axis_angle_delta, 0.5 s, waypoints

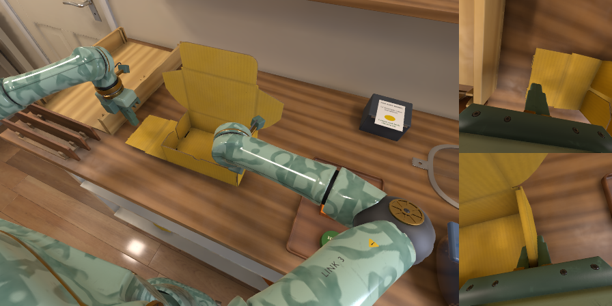R 508 -182 46, 45 -4 -89, -9 -100 0, 9. L 533 197 66, 5 -11 -99, -10 -99 10, 0. Base. Camera 144 -269 605, 55 20 -81, 32 -95 -3

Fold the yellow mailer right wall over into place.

right position: -0.1 -0.2 -0.1; rotation: 0.33 0.11 -0.94 0.2; gripper: 0.0
left position: 0.9 2.8 -5.2; rotation: -0.02 1.00 0.01 2.9
base: 0.0 0.0 0.0
